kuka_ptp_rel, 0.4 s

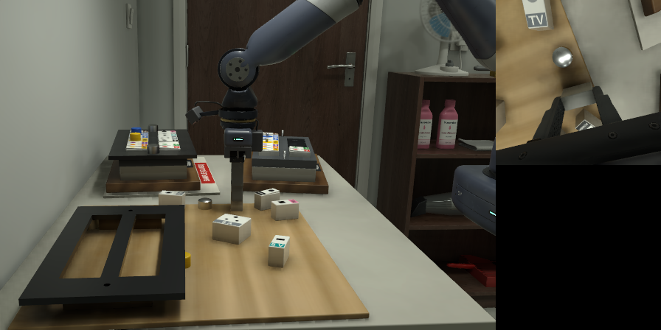R joints 9 55 73 0 53 -5, 584 -84 42, 0 1 -100, -8 -100 -1, 44. Torso joints 504. Base. Camera 664 823 308, -11 -97 -23, -99 10 2

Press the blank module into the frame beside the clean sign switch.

PTP_REL {A1 0.08, A2 -2.78, A3 -0.26, A4 -0.01, A5 3.02, A6 -0.06}
GRIP(33.7)
